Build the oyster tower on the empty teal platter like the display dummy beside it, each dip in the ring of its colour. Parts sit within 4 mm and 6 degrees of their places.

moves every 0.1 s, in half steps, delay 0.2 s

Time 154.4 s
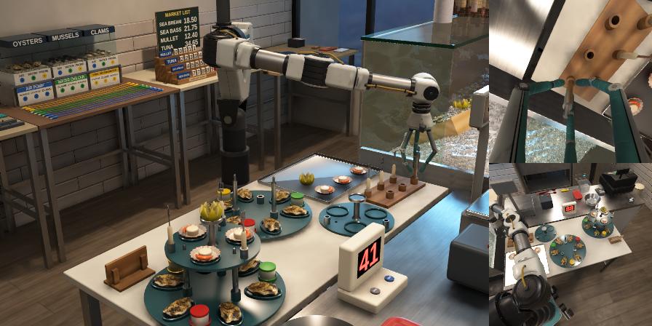C521 R643689718499600500424499565028t500479699i518510699m483510699e555600714

hold
hold
hold
Rt500501500i499499500m501499500
Rt500507500i494496500m506497500
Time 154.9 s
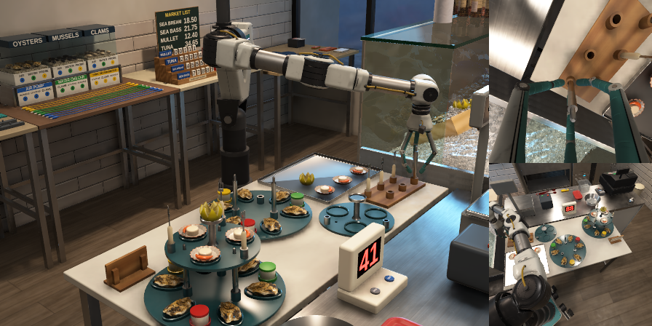C521 R643689718500600500424500565028t500479699i518510699m482510699e555600714

Ri495497500m505497500
Rt500504499i494497498m506497498
Rt500501500i499500500m501500500
Rt500504501i497498501m503498501
Rt500503501
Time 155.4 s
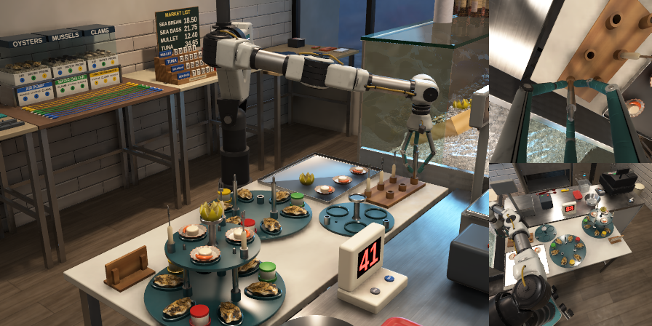C521 R644689718500600500424500565015t500486699i512507699m488507699e555600714

Rt500501500i499499500m501499500
Rt500505497i493496496m507496496
Rt500508496i489494495m511494495
Rt500509497i488493495m513493495
Rt500508497
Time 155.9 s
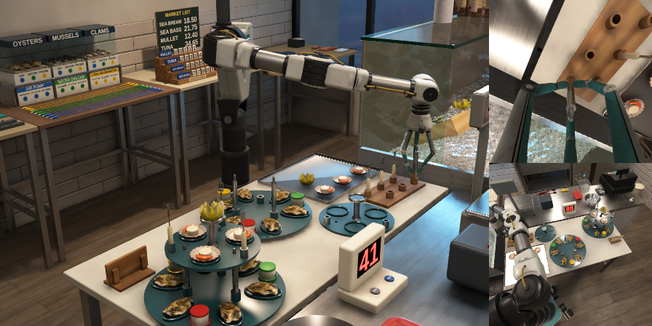C521 R643689718500600500424500565011t500489699i510506699m489506699e555600714

Rm512493495
R497482503
R497462503i488494495
R497430503
R492404501
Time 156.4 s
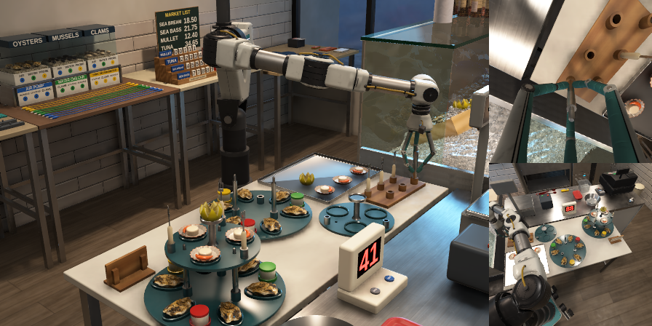C521 R643689718500600500424500565009t500490698i510505699m490506699e555600714

R468384496t500509497i487493494m514492494
R438376487t500511496i485492493m516491493
R399388477t500512496i483491493m518490492e416430396
R370410469
R350436467
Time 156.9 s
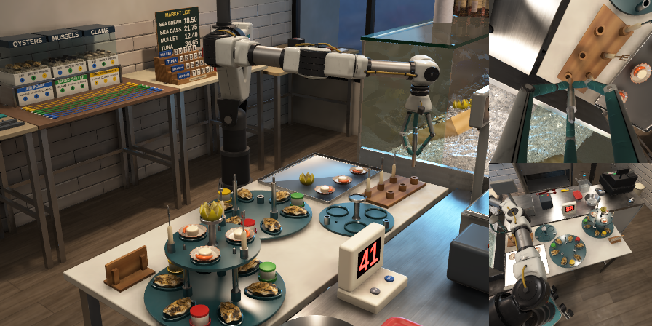C521 R640671717500600500424500565009t500490698i509505698m490506699e550590706

R343458465
R338474465
R338484463
R336492464
R336494464
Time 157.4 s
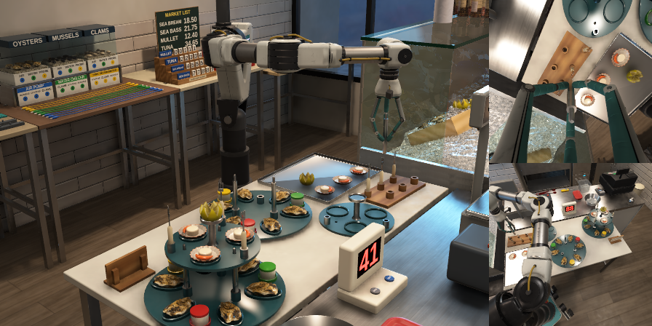C521 R610657709501600500424501565009t500490698i509505699m490506699e525580682

R336498464
R338498463e341512460
R338496463e341514472
R338496465e335518484
R338498465
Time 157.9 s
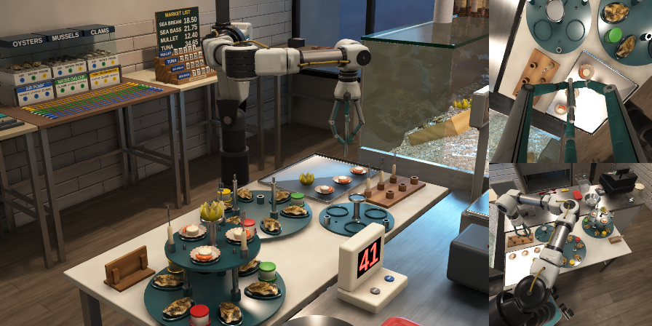C521 R576656700501600500424501565009t500490698i509505699m490506699e492582669

R338502465
R340508464
R340518464
R345534465
R352550466e335538566
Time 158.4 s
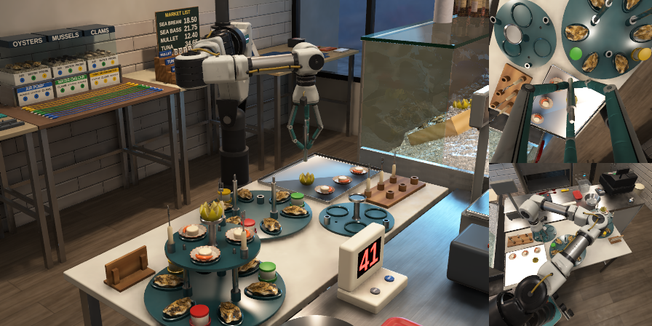C521 R542657691501600500424500565009t500490698i509505699m490506699e456587668

R372572473m519491492e359530567
R398590479e391524560
R433590489e431514542
R464576496
R485548500
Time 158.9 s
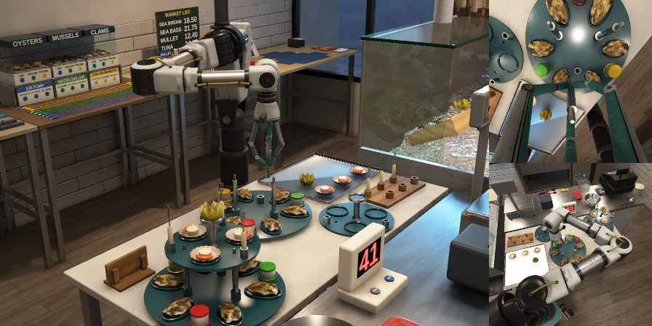C521 R512669684500600500424500565009t500490698i509505699m490506699e424594680

hold
hold
R501498502
hold
hold
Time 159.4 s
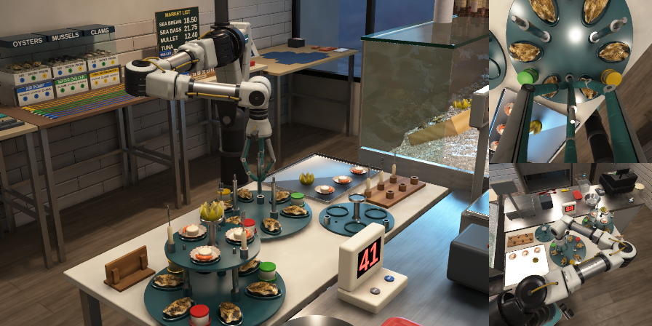C521 R507680683500600500424500565009t500490698i509505699m490506699e419595682

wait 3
Rt500511496i482492492
hold
R503496503
hold
hold
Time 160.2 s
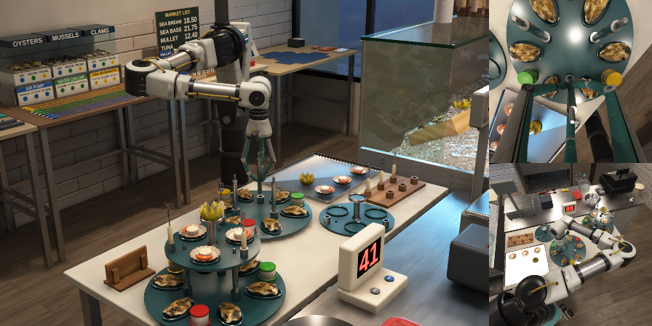C521 R507680683500600500424500565009t500490698i509506699m490506699e420595682

R501498502
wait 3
R499498503
R499502503
R499508503
R499508503
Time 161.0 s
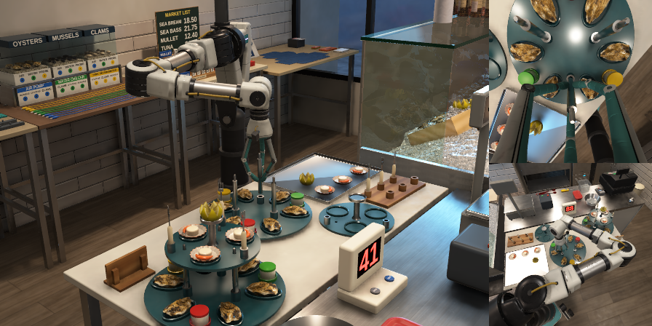C521 R508680683500600500424500565009t500490698i509506699m490506699e420595682

R499506503
R500504504
R500504504
R500504504
R499502503
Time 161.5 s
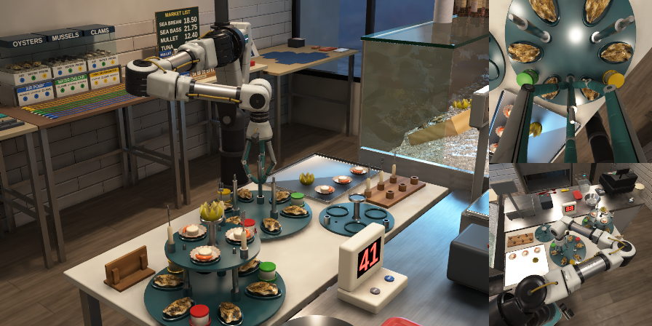C521 R508682683500600500424500565009t500490698i509506699m490506699e420595682

R499502503
R499504503
R499506503
R501508502t500510497m520490491
R501510502
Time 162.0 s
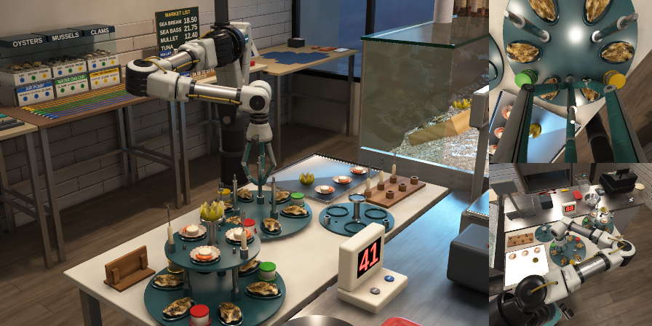C521 R508684683500600500424500565009t500490698i509506699m490506699e420594682

R499512503
R499512503
R499512503
R499510503
R499510503
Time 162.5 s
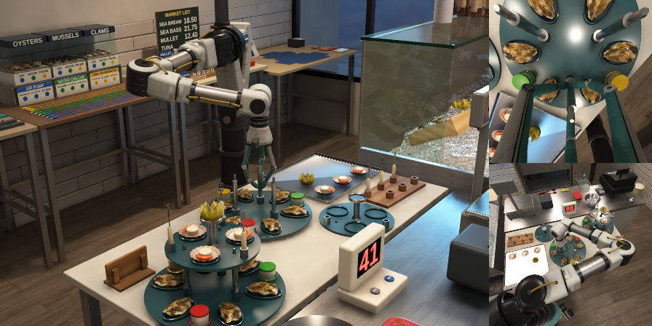C521 R508687683500600500424500565009t500490698i509506699m490506699e421594681

R500506504
hold
hold
R499498503
hold
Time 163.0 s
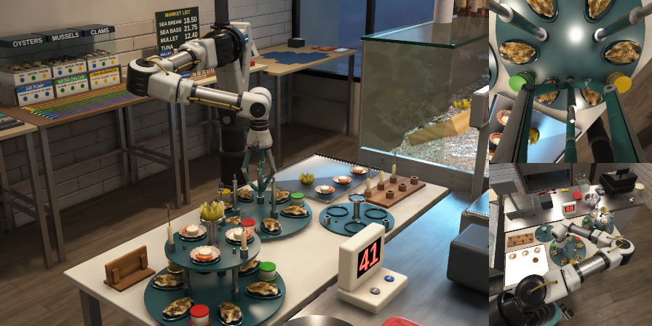C521 R508689683500600500424500565009t500490698i509505699m490506699e422594681

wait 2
R499494503t500508497i486493494m516492493
Rt500503499i494497498m506497498
R501492502t500499500i501500500m499500500
R502490504t500499500i501501500m499501500
R502476504t500498500i501501500m499501500e490510506
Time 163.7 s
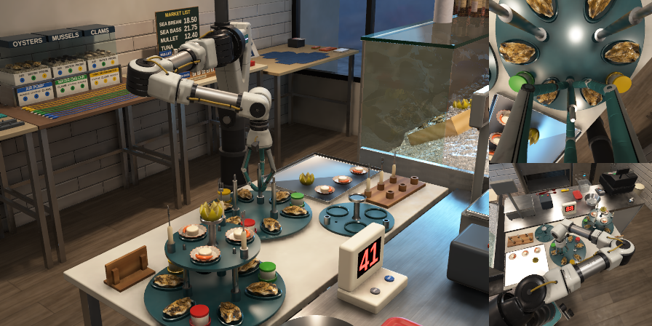C521 R508689683500600500424500565010t500489699i510506699m489506699e422594681

R500454504t500498500i501501500m499501500
R499418503t500495500i504502500m496502500
R501386502t500489500i509505500m491505500
R514364498t500485500i513508500m487507500e506500498
R533364491t500483500i515509500m485509500e529500481
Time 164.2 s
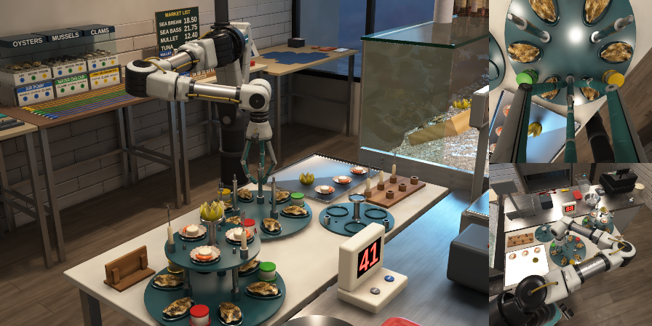C521 R508680683500600500424500565020t500484699i514508699m485509699e420595682

R574398474t500484500i515508500m486508500
R612442458
R643476448
R655492445
R655498445
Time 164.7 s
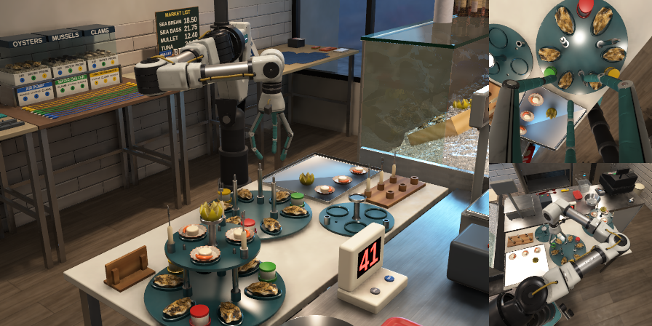C521 R521658678500600500424500565066t500460699i534519699m466520699e430593676

R653502445t500500501
R653506445
R651516446e645484490
R646532446e646490498
R636552448e637500506
